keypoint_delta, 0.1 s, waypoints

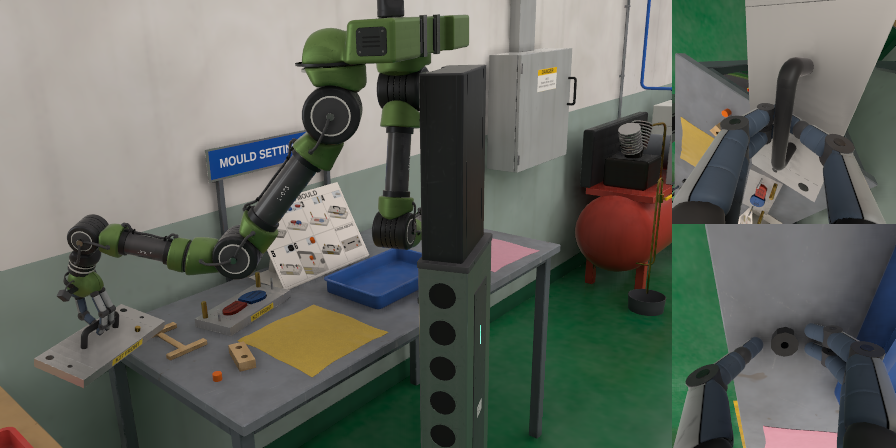R 338 816 1899, 0 100 0, -82 0 57, 46, tips 0 -32 145, 12 31 146, -12 31 146. L -590 659 1374, 24 97 -9, -91 26 33, 0, tips 0 4 143, 12 -1 145, -12 -1 144. Base. Camera 833, -2 30 95, 100 5 0

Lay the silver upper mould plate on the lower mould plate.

R501500502490500505509500491t500508500i500494500m500494500 L500494500500499501500499500t500477486i500517490m500515491 B499500500
